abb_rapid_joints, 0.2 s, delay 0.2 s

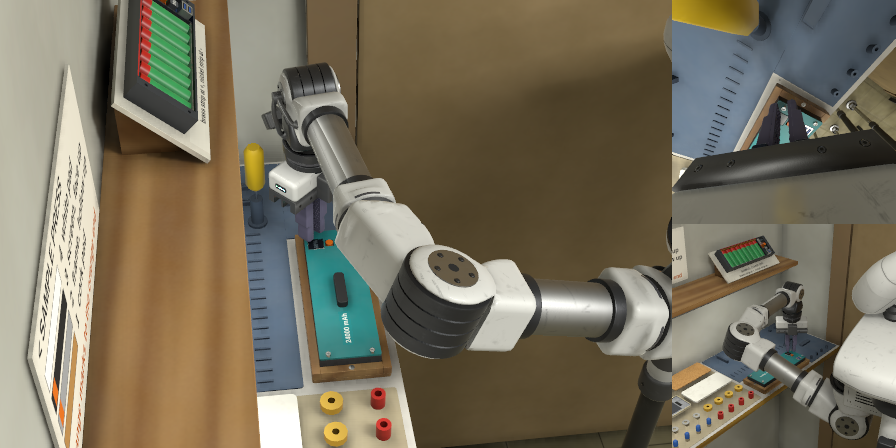R joints -5 110 88 98 70 89 -34, 598 -365 44, 0 0 -100, -86 -52 0, 12. Torso joints 477. Camera 899 635 1021, -23 -69 -68, -95 32 0
MoveAbsJ [-5.2,109.8,87.8,97.6,70.4,89.5,-33.7], vmax, fine, tool0;
g_MoveTo 12.1;
Set_torso [477.3];

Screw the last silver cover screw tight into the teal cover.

MoveAbsJ [-5.2,109.6,87.8,97.5,70.5,89.5,-90.6], vmax, fine, tool0;
